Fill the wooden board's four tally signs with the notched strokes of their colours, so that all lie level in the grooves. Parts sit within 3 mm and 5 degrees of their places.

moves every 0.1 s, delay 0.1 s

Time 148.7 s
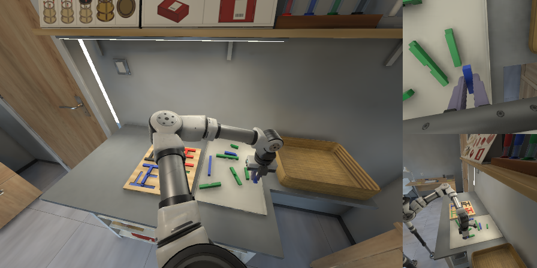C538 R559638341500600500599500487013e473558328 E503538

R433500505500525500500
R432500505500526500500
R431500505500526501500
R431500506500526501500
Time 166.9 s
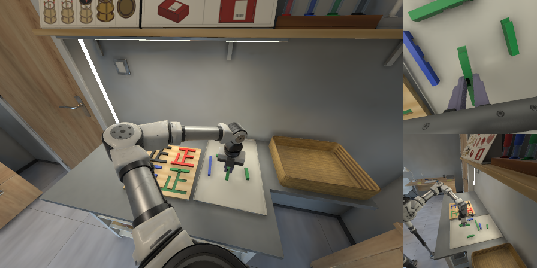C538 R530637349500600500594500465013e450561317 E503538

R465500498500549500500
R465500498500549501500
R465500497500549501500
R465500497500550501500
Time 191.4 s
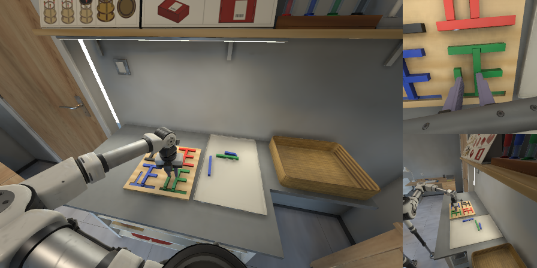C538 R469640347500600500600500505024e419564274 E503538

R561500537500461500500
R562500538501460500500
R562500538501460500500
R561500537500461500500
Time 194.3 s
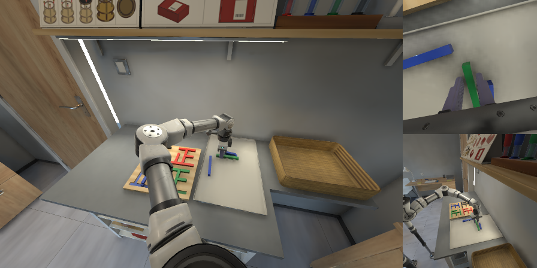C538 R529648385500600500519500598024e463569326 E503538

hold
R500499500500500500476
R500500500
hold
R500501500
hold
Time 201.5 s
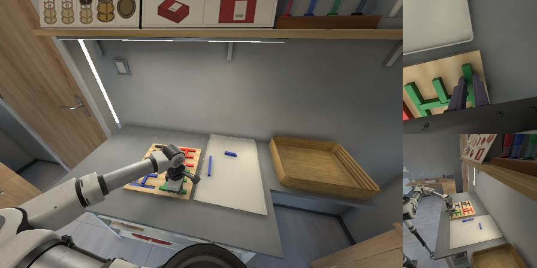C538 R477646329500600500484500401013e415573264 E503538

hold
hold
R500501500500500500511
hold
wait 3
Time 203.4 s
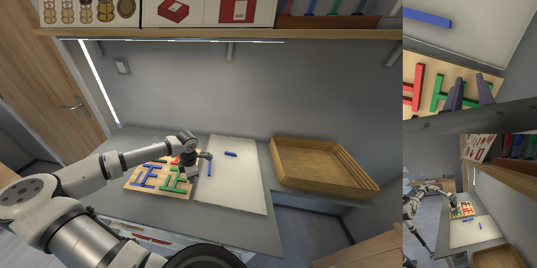C538 R488639339502600500536500407024e421568283 E503538

R538499534501451500500e530500545
R538500533501451500500
R538500533500451500500
R537500533500451499500
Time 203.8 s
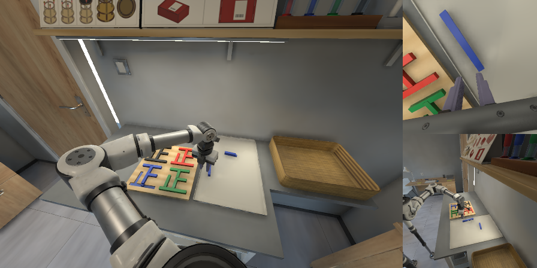C538 R506639356500600501593500463024e434568303 E503538

R537499533500451499500
R537500533500451500500
R538500533500451500500
R538500533500451499500
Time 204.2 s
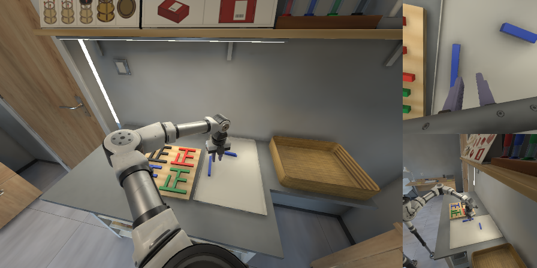C538 R522639371500600500594500534024e451567318 E503538

R536500532501452499500
R532501529500457500500
R526503523500466500500
R518504516501476500500
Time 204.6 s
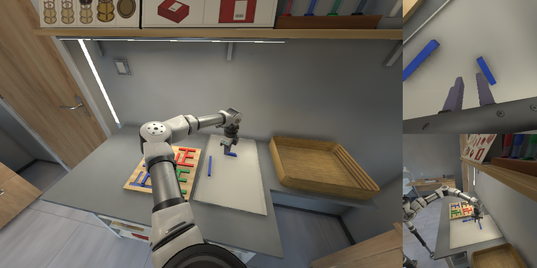C538 R537639385500600500550501586024e469567328 E503538

R510504509501487499500
R504503504500494499500
R501503501500498500500
R500502500
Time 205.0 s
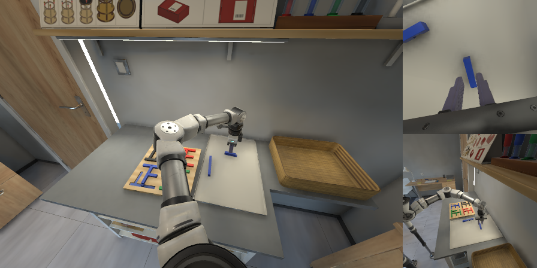C538 R542641389500600500528500596024e475569331 E503538

hold
hold
R500507500
R501513500500501500500
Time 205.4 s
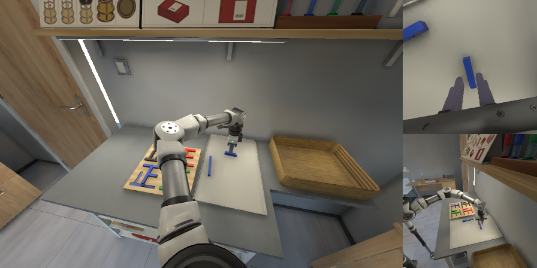C538 R542642389500600500528500596024e475569331 E503538

R501516500
R500514500e499511501
R500508500
R500503500
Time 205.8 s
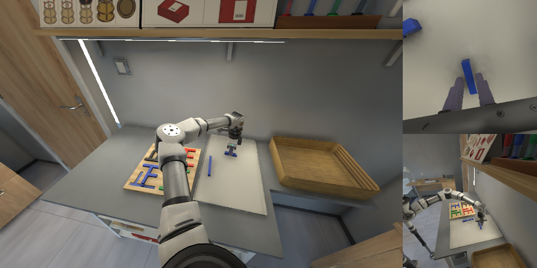C538 R542648389500600500529500596024e476573332 E503538

hold
R500500500500500500476
hold
R500501500
hold
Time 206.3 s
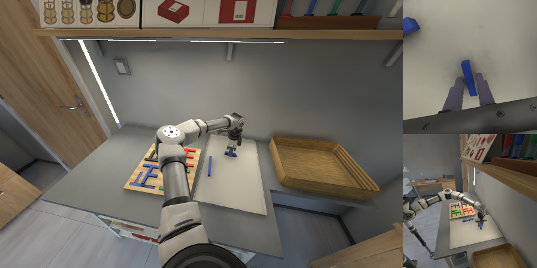C538 R542649389500600500529500596023e475574332 E503538

hold
hold
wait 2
R500495500
R499489500
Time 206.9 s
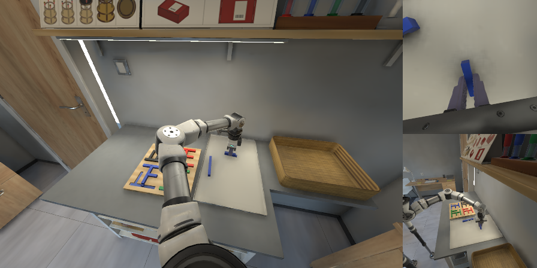C538 R542649389500600500529500596013e475574332 E503538

R497482499500501500500
R492479497500503500500
R480480493500507500500
R467483489500511500500
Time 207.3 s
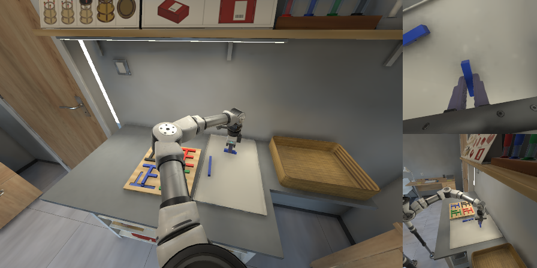C538 R540641388500600500532500595013e474570331 E503538

R453490485500516500500
R443496481500520500500
R437499479500521500500
R436500479499521501500
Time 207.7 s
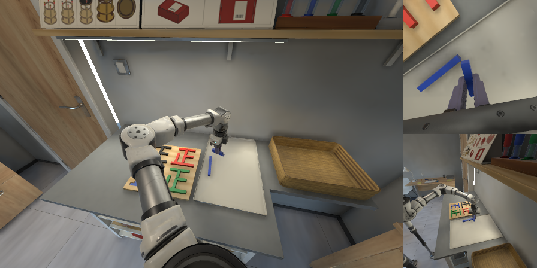C538 R519637381500600501555499584013e456566322 E503538

R436501479499522501500
R436501478499522501500
R435500478500522500500
R435499479500522500500
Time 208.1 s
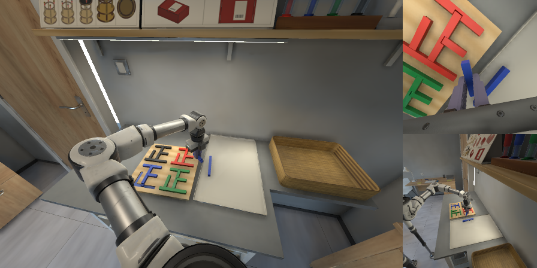C538 R491637371500600500578500562013e437565305 E503538

R436500479500522500500
R436501478499522501500
R435500478499522501500e477506456
R436500479500522501500
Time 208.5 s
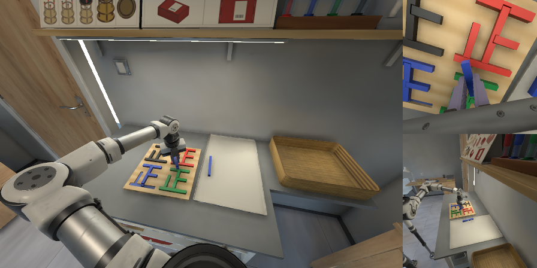C538 R464637361500600500594500533013e423566285 E503538

R436500479500522500500
R437500479500522500500
R441502480500520500500
R449505483500518501500
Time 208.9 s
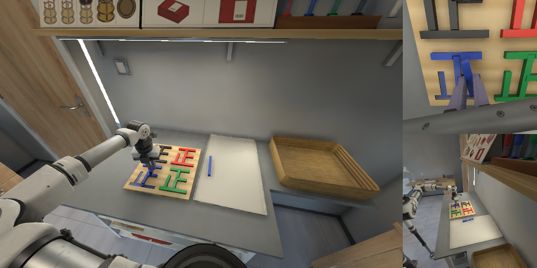C538 R440637353500600500600499506013e416568267 E503538

R463507487499513501500
R476508492500508501500
R488509497500504501500
R495509499
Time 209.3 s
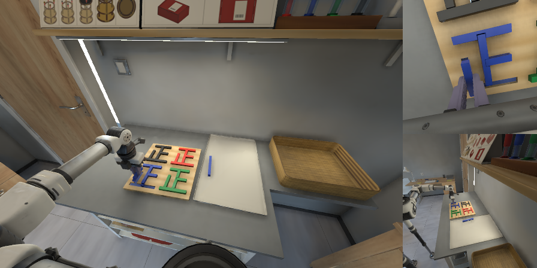C538 R422640347500600500599500485013e414570258 E503538

R500507500
R500504500
hold
hold
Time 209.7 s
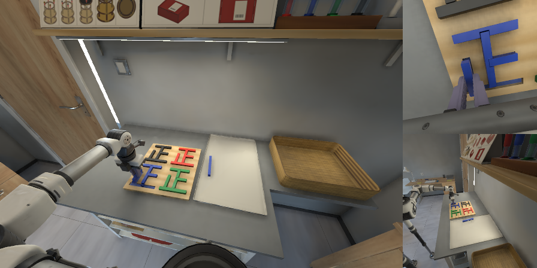C538 R422643347499600500599501485013e414572258 E503538

hold
R501501500
R501503500499500500500
R500505500
R500506500
R500505500
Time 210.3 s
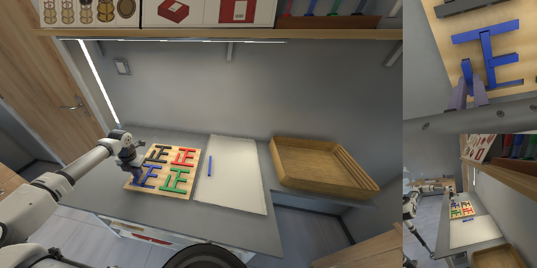C538 R422644347500600499599500485013e414572259 E503538

R500504500
R500503500
R500503500
R500503500
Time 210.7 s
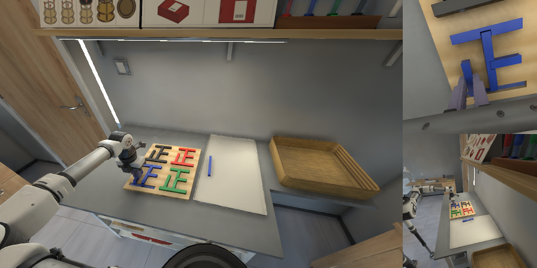C538 R422646347499600499599500485013e414573259 E503538

R500503500
R500502500
R500501500
hold
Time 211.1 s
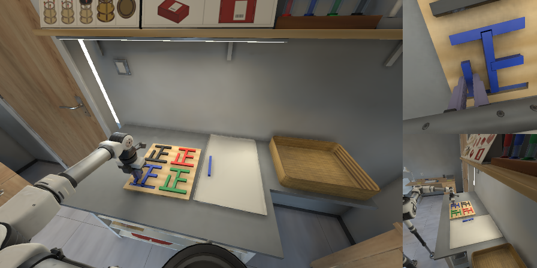C538 R422647347500600499599500485013e414574259 E503538

hold
R500501500499500500511
hold
R500501500500500500500
hold
R500497500
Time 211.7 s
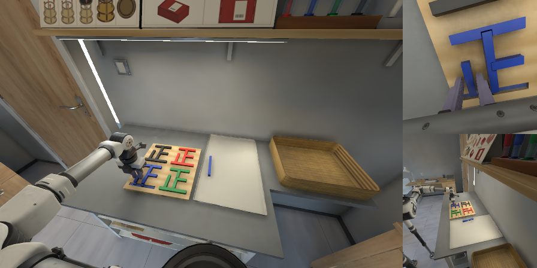C538 R422647347500600499599500485024e414574259 E503538

R501494500
R502491500
R505487501
R514486504
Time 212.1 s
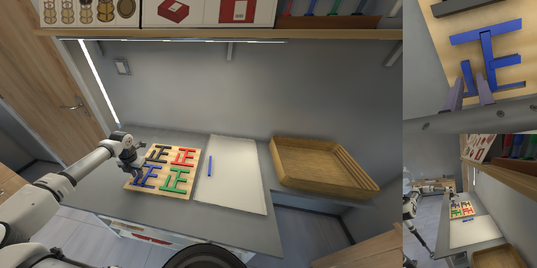C538 R423645347500600499599500485024e414573259 E503538

R527487508
R542491511500499500500
R555496514
R562499517500499500500
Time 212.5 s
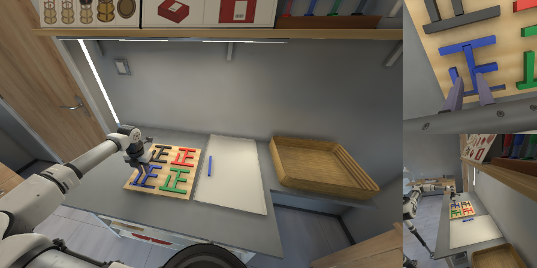C538 R431640349499600499599500485024e415569263 E503538

R565500518500499499500e511502537
R567500518500498499500e514503540
R567500518
R567500518501499500500
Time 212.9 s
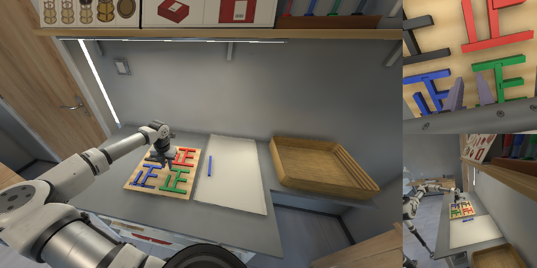C538 R461639358500600499599500487024e420569279 E503538

R567500518501499500500
R566500518
R564501517500499499500
R557502515501498499500
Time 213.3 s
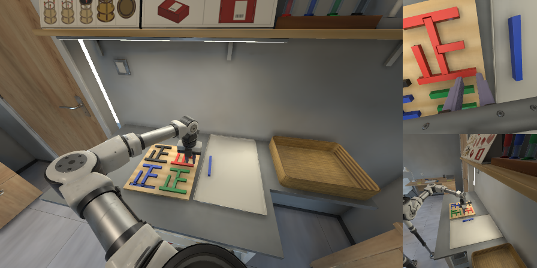C538 R489639366499600499599501489024e431569299 E503538

R547503512
R533504509
R518504505
R507503502
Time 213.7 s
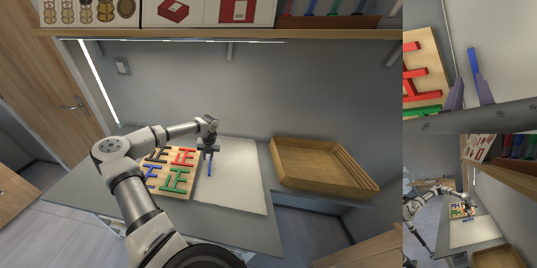C538 R510641372500600500600500490024e443570313 E503538

R502502501
R500502500
hold
hold
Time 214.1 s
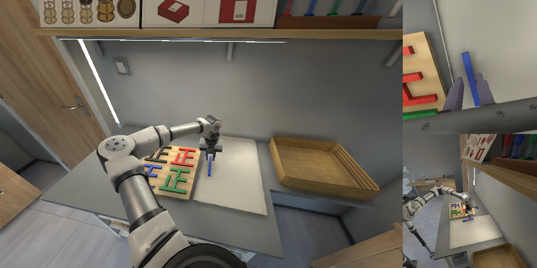C538 R512642372500600500600500490024e444570314 E503538

hold
R500506501
R500512501
R501515501
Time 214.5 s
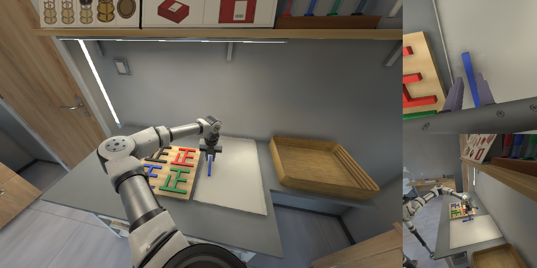C538 R512643372500600500600500490024e444571314 E503538

R500514500500501500500
R500509500
R500503500
hold
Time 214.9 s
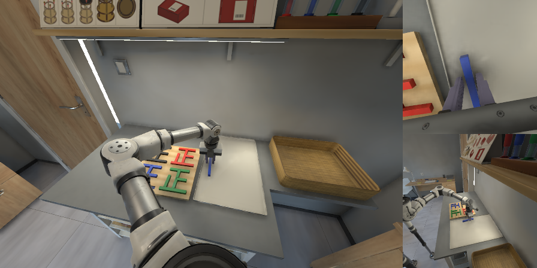C538 R512648372500600500599500489024e445574315 E503538

R500500500500500500476
hold
R500501500
hold
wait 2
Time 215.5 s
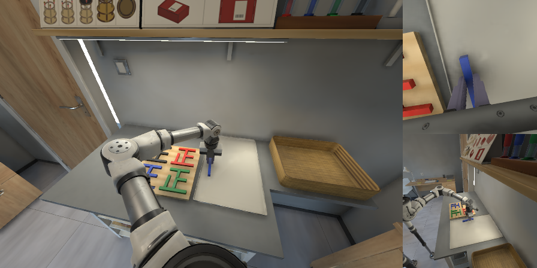C538 R512649372500600500599500490013e445574315 E503538

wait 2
R500495500
R499490500
R497483499500498500500
R493479497500496500500e494493494
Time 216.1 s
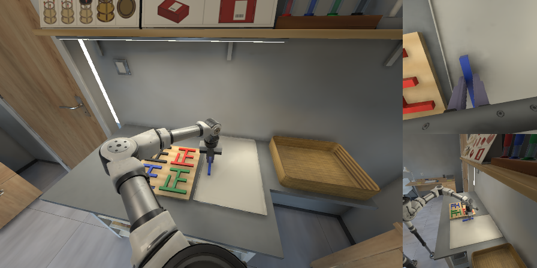C538 R511646372500600500599500490013e444573314 E503538

R482480492500491500500
R470483487499485500500
R456490483499478500500
R447496479500474500500
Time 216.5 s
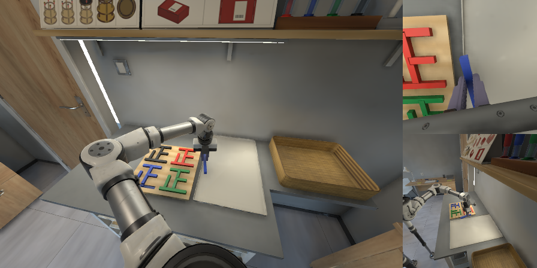C538 R502638368500600500600500507013e439569308 E503538

R442500477500471500500
R440500476500470500500
R440500476499470500500
R440500476499471500500
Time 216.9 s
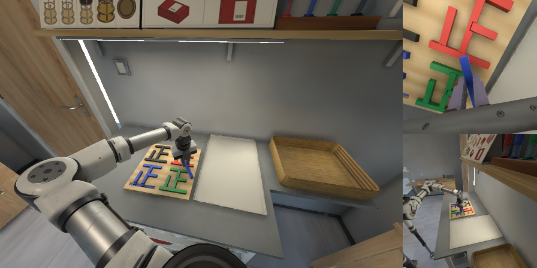C538 R480638359500600501590499544013e425566289 E503538

R440500476500471500500
R440500476500470500500
R441500476499470500500
R441500477499471501500
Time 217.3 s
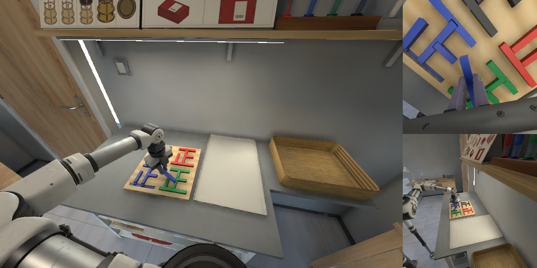C538 R452638347501600500558499582013e417564268 E503538

R445502478500473501500e494501462
R452503481500476500500
R465505486500482500500
R478506491500489500500
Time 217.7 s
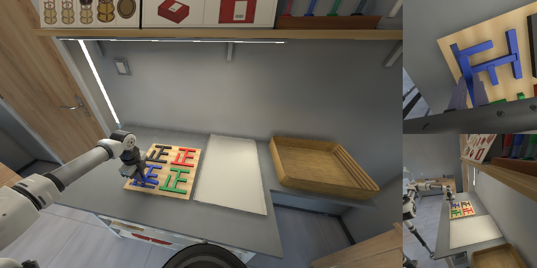C538 R430638338500600500523500597013e414564252 E503538

R489506496500495501500
R496505499
R499504500
R500503500
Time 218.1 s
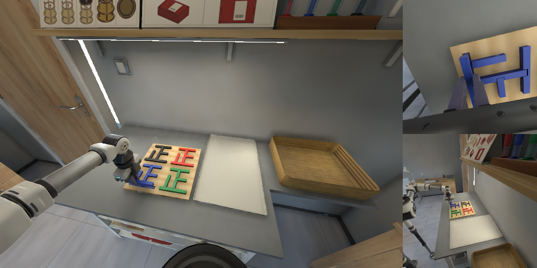C538 R425641336500600500516500599013e414564248 E503538

hold
hold
R501500501
hold
R500500500
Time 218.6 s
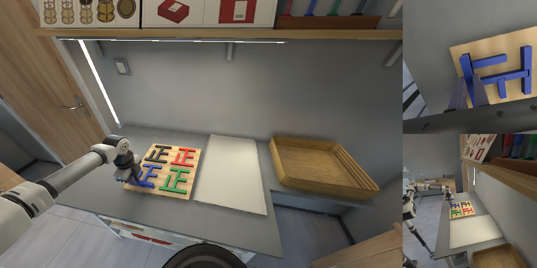C538 R425641336500600500516500599013e414565249 E503538

hold
R500501499
R501503499499500499500
R501504500
R500505500
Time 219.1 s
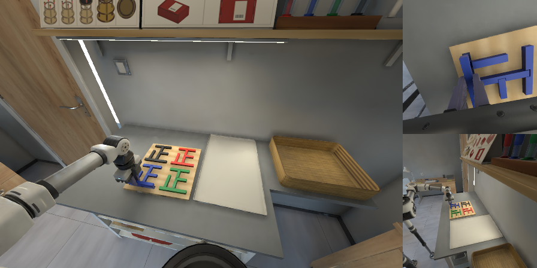C538 R426642336500600499516500599013e414565249 E503538

R500506500
R500506501
R500505501
R500504500
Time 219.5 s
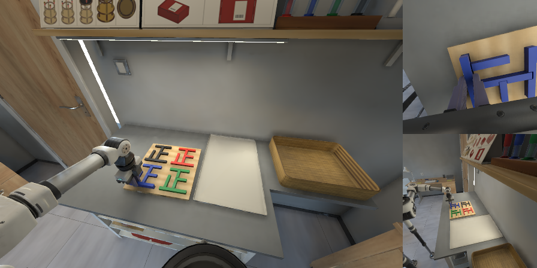C538 R426645336500600499516501599013e414566249 E503538

R500503500
R500503500
R500504500
R500505500
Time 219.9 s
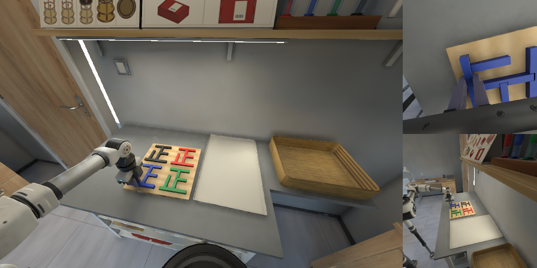C538 R426646336500600500516500599013e414567250 E503538

R500504500
hold
R500500500
hold
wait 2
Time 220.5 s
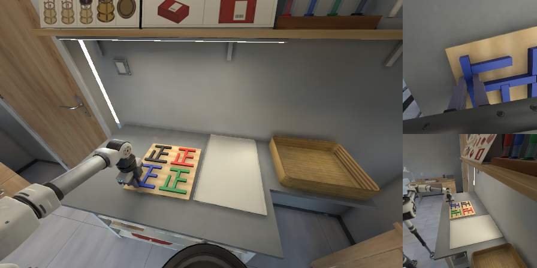C538 R426647336500600499516501599013e414568250 E503538

hold
hold
R500500500500500500513
hold
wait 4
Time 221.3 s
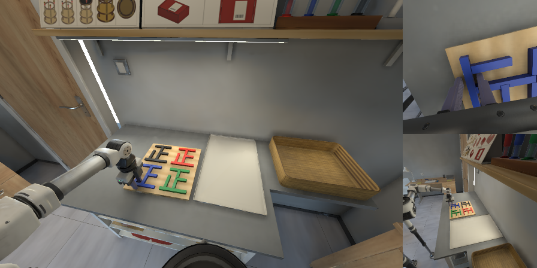C538 R426647336500600499516501599026e414568250 E503538

R500496500
R500482500
R500466500
R500450500
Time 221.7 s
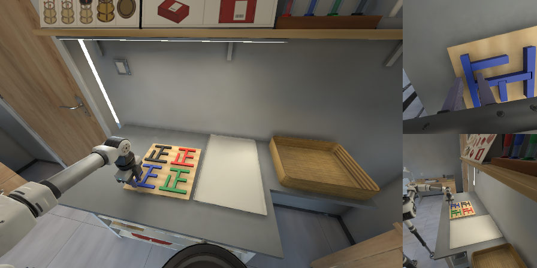C538 R426642336500600499516501599026e414566249 E503538

R498443500500500500534
R491450500
R483465501
R472483502
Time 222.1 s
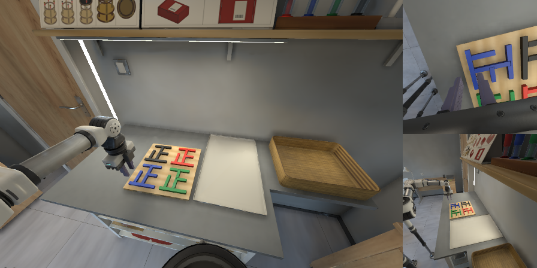C538 R423620336500600500516500599034e416555247 E503538

R466495502500500500500
R466500501
R471501501
R482501501
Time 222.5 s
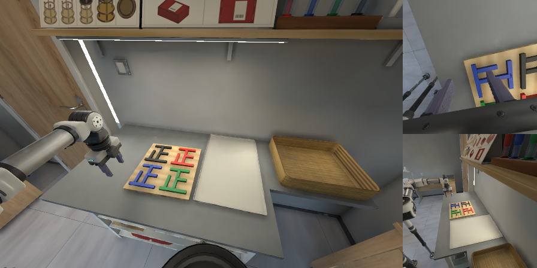C538 R409618337500600500516500599060e416555247 E503538

R491500501
hold
hold
hold
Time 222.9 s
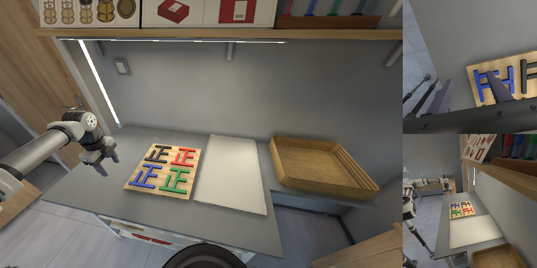C538 R406618337500600500516500599060e416556248 E503538

R500500500
hold
hold
hold
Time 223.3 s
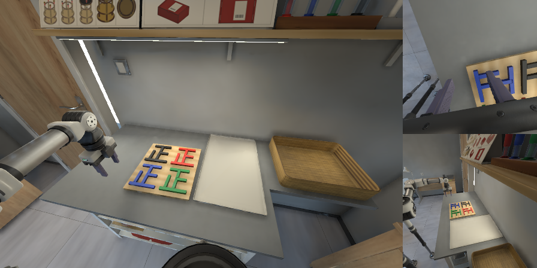C538 R406618337500600500516500599060e416556248 E503538

hold
hold
hold
hold
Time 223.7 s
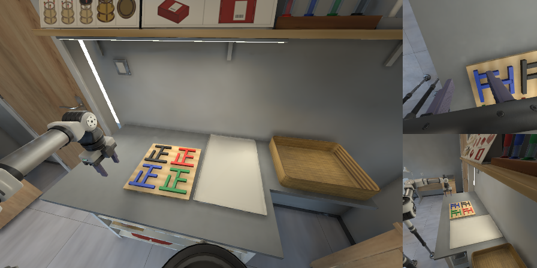C538 R406618337500600500516500599060e416556248 E503538

done
